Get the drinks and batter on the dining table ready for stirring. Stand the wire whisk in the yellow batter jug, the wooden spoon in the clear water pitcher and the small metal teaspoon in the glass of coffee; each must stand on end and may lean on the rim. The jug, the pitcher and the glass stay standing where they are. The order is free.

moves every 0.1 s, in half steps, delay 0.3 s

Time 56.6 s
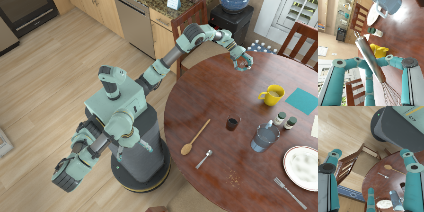C558 R449741346500600500570500572142t500418647i571541647m429541647e398706304 L618767475567540437427550454012t500523632i510493630m498493631e527705481

L607432432438470494500e538544480
L604434435439470496500
L592442439444474500500m505522489
L578452446452478503500
L559462458463484503500
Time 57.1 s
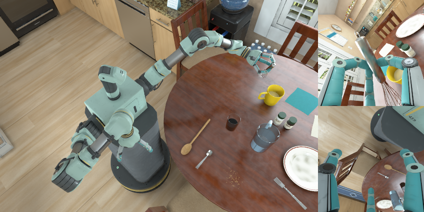C558 R449741346500600500570500572142t500418647i571541647m429541647e398706304 L642752460581510443443529423012t500523632i510493630m498493631e533713479

L541472471473488503500
L521484484482494502500
hold
hold
L497496501
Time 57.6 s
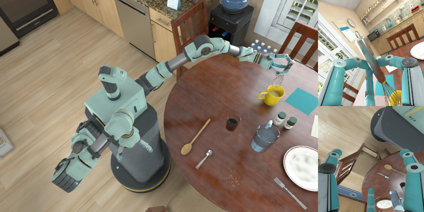C558 R449741346500600500570500572142t500418647i571541647m429541647e397706304 L655745452587497451451507413012t500523632i510494630m498494631e538718474

hold
hold
L496510499503500499500
L495526496504500495500
L495550492505500491500
L492570486509500486500e523544491
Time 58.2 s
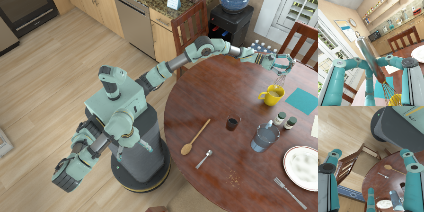C558 R449741346500600500570500572142t500418647i571541647m429541647e397706304 L655745451587497451452505413012t500523632i510494630m498494631e538719474

L488588481514500486500e526550488
L481598478516500485500e528554487
L479596477516500485500
L476586478516500485500
L479570481516500487500
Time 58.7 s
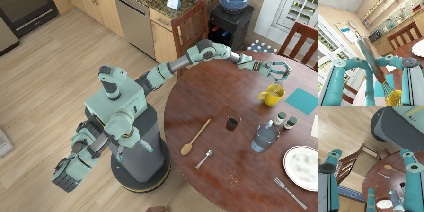C558 R450741346500600500570500572142t500418647i571541647m429541647e398706304 L654760448587493451452515413012t500523632i510494630m498494631e542726473

L482556487514500490500
L487540489511500494500
L488528491507500494500
hold
hold
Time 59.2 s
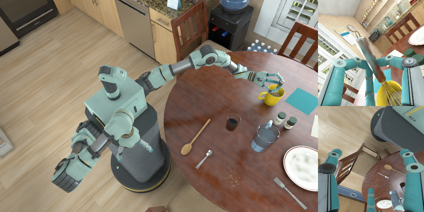C558 R449741346500600500570500572142t500418647i571541647m429541647e398706304 L651775445586491450454528416012t500523632i510494630m498494631e545734472

Lt501481486
hold
hold
hold
hold
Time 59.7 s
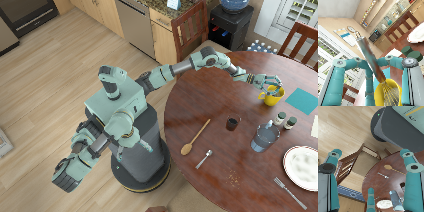C558 R449741346500600500570500572142t500418647i571541647m429541647e398706304 L651777444586491450455530416012t500523632i510494630m498494631e546736472

L494494500
hold
hold
hold
hold
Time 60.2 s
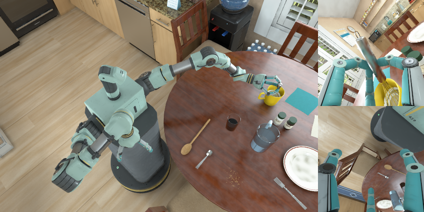C558 R450741346500600500570500572142t500418647i571541647m429541647e398706304 L650777444586491450455530416012t500523632i510494630m497494631e546736472

Lt500489494i493504494m503511495
Lt500500501i499500500m501500500
Lt500501502i501499500m499500500
Lt500501503i503499500m498499500
Lt500503506i504499500m497499500
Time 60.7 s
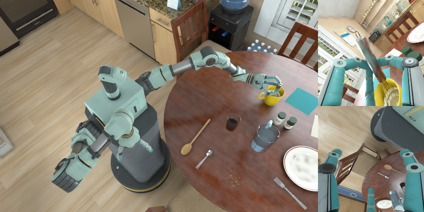C558 R449741346500600500570500572142t500418647i571541647m429541647e398706304 L650777444586491450455530416014t500524633i510493630m497493632e546735472

Lt500505508i512494501m489496500
Lt500510508i514493502m479492500
Lt500510505m480492500
Lt500508502m486495500
Lt500506501
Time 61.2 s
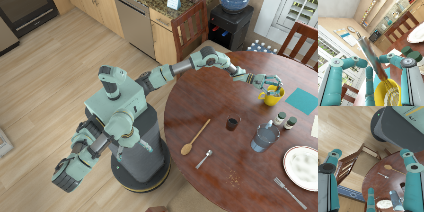C558 R449741346500600500570500572142t500418647i571541647m429541647e398706304 L650777444586491450455530416032t500532642i520488631m487489632e546735472

Lt500503500m498500501
Lt500500497i501499500
Lt500497494
Lt500498495
Lt500494493
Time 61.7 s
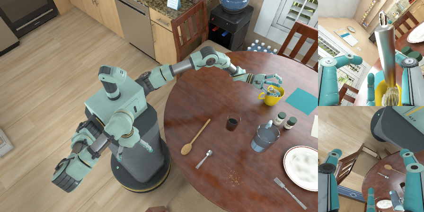C558 R449741346500600500570500572142t500418647i571541647m429541647e398706304 L650777444586491450455530416052t500541644i526485632m473484633e546735472

Lt500494494
Lt500494495
Lt500497498
hold
Lt500499499
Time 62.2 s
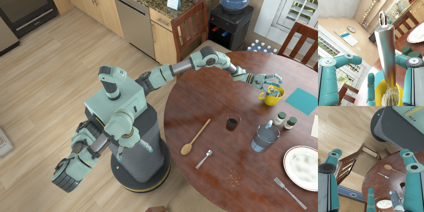C558 R449741346500600500570500572142t500418647i571541647m429541647e398706304 L650777444586491450455530416047t500533634i527484632m473484633e546735472

Lt500500499
hold
hold
hold
hold
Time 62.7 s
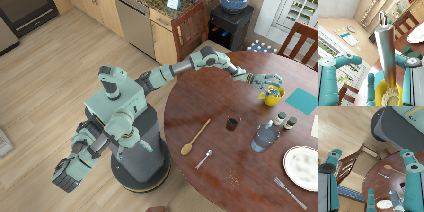C558 R449741346500600500570500572142t500418647i571541647m429541647e398706304 L650777444586491450455530416046t500531633i527484632m473484633e546735472

hold
hold
hold
hold
hold
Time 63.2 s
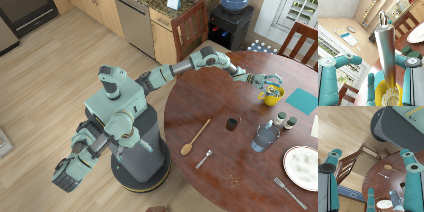C558 R449741346500600500570500572142t500418647i571541647m429541647e398706304 L650777444586491450455530416046t500531632i527484632m473484633e546735472

hold
hold
hold
hold
hold
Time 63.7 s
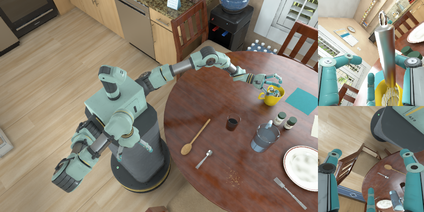C558 R449741346500600500570500572142t500418647i571541647m429541647e398706304 L650777444586491450455530416046t500531632i527484632m473484633e546735472

hold
hold
hold
hold
hold
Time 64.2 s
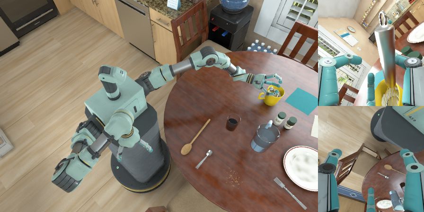C558 R449741346500600500570500572142t500418647i571541647m429541647e398706304 L650777444586491450455530416046t500531632i527484632m473484633e546735472

hold
hold
hold
hold
hold
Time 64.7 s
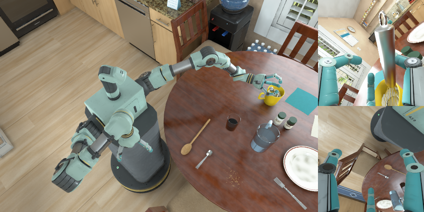C558 R449741346500600500570500572142t500418647i571541647m429541647e398706304 L650777444586491450455530416046t500531632i527484632m473484633e546735472

L490496494503500499500
L485498488504500495500
L481498482507502488500
L479500481509502482500
L479502483512504479500
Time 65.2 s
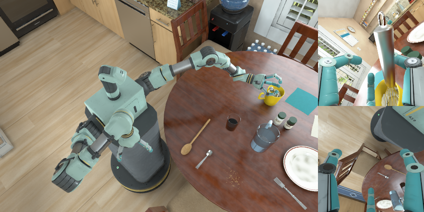C558 R449741346500600500570500572142t500418647i571541647m429541647e398706304 L649777443586490450455531416046t500531632i527484632m473484633e546735472

L479500488513504477500
L477502493513504477500
L475502499510502480500
L473502503508502486500
L474500507
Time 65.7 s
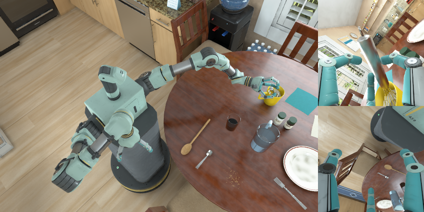C558 R449741346500600500570500572142t500418647i571541647m429541647e398706304 L646778440583483447459544420046t500531632i527484632m473484633e546738472

L477498509
L482498508
hold
L492498503
Le504504491
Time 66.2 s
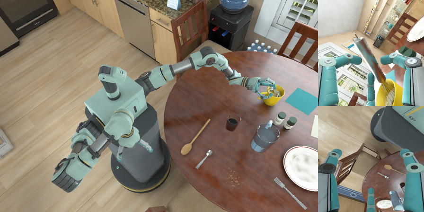C558 R449741346500600500570500572142t500418647i571541647m429541647e398706304 L642779441582480446461549422046t500531632i527484632m473484633e546738475

hold
hold
hold
hold
Lt500496500i496502500m505503499
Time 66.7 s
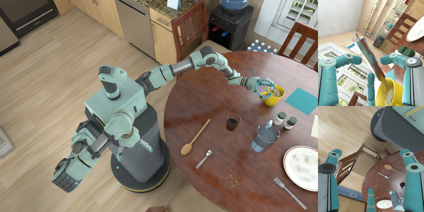C558 R449741346500600500570500572142t500418647i571541647m429541647e398706304 L641779442582480446461549422046t500531632i527484632m473484633e546738475

hold
Lt500497500i496502500m505503500
Lt500495500i496503500m504503500
Lt500495500i496503500m504502500
Li496503500m504503500
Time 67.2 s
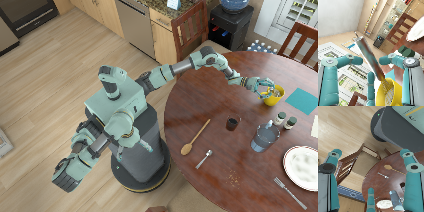C558 R449741346500600500570500572142t500418647i571541647m429541647e398706304 L641779442582480446461549422038t500528632i523486632m478487632e546738475

Lt500500501i496502500m504502500
Lt500502500i496502500m504503500
Li496502501m505503500
Li496502500
Li496502500m505503500
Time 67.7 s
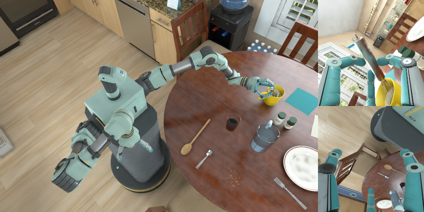C558 R449741346500600500570500572142t500418647i571541647m429541647e398706304 L641779442582480446461549422028t500525633i518490632m483490633e546738475

Li495503500m505503500
Lm505504499
Li496503500m505504499
Li495503500m505504499
Lm505504499
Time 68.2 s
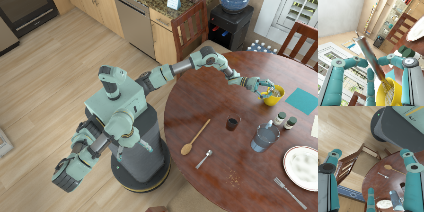C558 R449741346500600500570500572142t500418647i571541647m429541647e398706304 L641779442582480446461549422020t500526633i512493633m489492634e546738475

Li500500499m505504499
Lt500494498i497502497m503503497
Lt500489495i492505493m507506493
Lt500486493i487508490m512508488
Lt500486493i487510489m513510488
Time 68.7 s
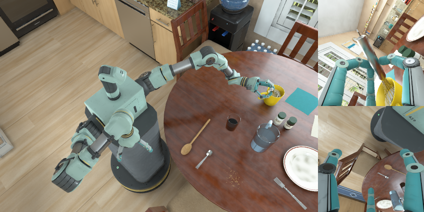C558 R449741346500600500570500572142t500418647i571541647m429541647e398706304 L641779442582480446461549422015t500527633i509495633m493494634e546738475

hold
hold
Lm511510489
hold
hold
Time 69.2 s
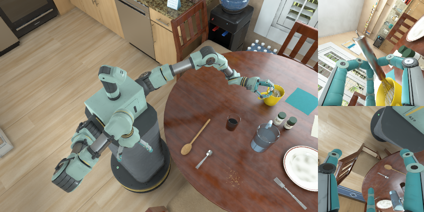C558 R449741346500600500570500572142t500418647i571541647m429541647e398706304 L641779442582480446461549422012t500525633i506494632m495494632e546738475

hold
hold
L497496501497500501500
L499498502497500503500
L502500505496500505500
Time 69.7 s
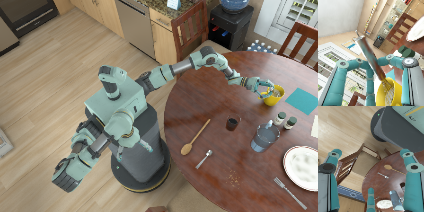C558 R449741346500600500570500572142t500418647i571541647m429541647e398706304 L641779442582480446461549422012t500525633i506494632m495494632e546738475

L504500506496500505500
L503500508495500507500
L503498508495500507500
L503498508495500507500
L504496506494500504500
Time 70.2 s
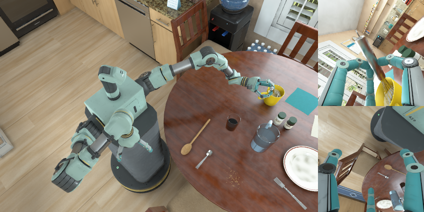C558 R449741346500600500570500572142t500418647i571541647m429541647e398706304 L642779442582481447459546421012t500525633i506494632m495494632e546738475

L504496506494500504500
L504498506496500505500
L502500505496500505500
L499502502
L497504501
